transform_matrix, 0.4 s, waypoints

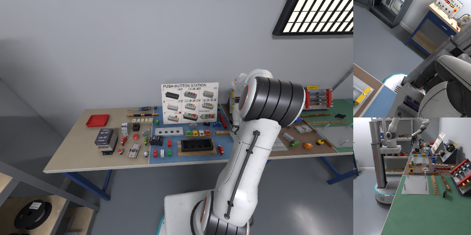R 428 -271 997, 1 0 -100, -100 2 -1, 51, tips 21 17 176, 22 115 178, 9 63 89, -14 60 80, -31 59 73. Base. Head -7 45. Camera 22 146 1587, 70 -8 -71, -12 -99 0
matrix: -0.025 -1.000 0.008 0.428 -1.000 0.025 0.003 -0.271 -0.003 -0.008 -1.000 0.997; gripper: 0.051; thumb: 0.021 0.017 0.176; index: 0.022 0.115 0.178; middle: 0.009 0.063 0.089; ring: -0.014 0.060 0.080; little: -0.031 0.059 0.073
base: 0.000 0.000 0.000
head: -0.118 0.784

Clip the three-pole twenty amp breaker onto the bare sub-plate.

matrix: 0.485 -0.874 0.001 0.444 -0.874 -0.485 0.000 -0.298 0.001 -0.001 -1.000 0.999; gripper: 0.036; thumb: 0.022 0.027 0.176; index: 0.022 0.104 0.177; middle: 0.009 0.063 0.090; ring: -0.015 0.060 0.079; little: -0.030 0.059 0.073
